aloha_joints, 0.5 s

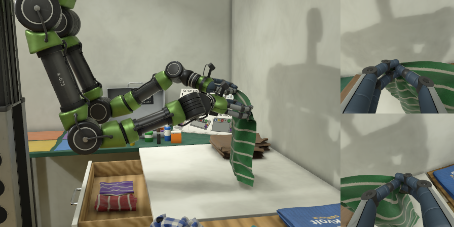R joints -6 10 98 68 -39 50, 738 -92 1115, 97 6 -23, -1 -96 -29, 0, tips 0 -1 142, 12 4 146, -12 10 144. L joints -12 16 106 28 -59 60, 738 75 1165, 97 7 -23, 0 -96 -29, 0, tips 0 4 144, 12 -4 146, -12 3 144. Torso joints 699. Base. Camera 292 -1324 1326, 14 98 -17, 99 -14 -2
[-0.211, 0.275, 1.855, 0.480, -1.022, 1.054, 0.00, 0.000, 0.004, 0.144, 0.012, -0.004, 0.146, -0.012, 0.003, 0.144, -0.106, 0.176, 1.707, 1.180, -0.680, 0.873, 0.00, 0.000, -0.001, 0.142, 0.012, 0.004, 0.146, -0.012, 0.010, 0.144, 0.699, 0.000, 0.000, 0.000]

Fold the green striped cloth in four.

[-0.180, 0.235, 1.817, 0.598, -0.929, 1.010, 0.00, 0.000, -0.025, 0.124, 0.012, 0.021, 0.131, -0.012, 0.022, 0.132, -0.121, 0.176, 1.699, 1.097, -0.691, 0.871, 0.00, 0.000, 0.023, 0.126, 0.012, -0.020, 0.132, -0.012, -0.009, 0.135, 0.699, 0.000, 0.000, 0.000]
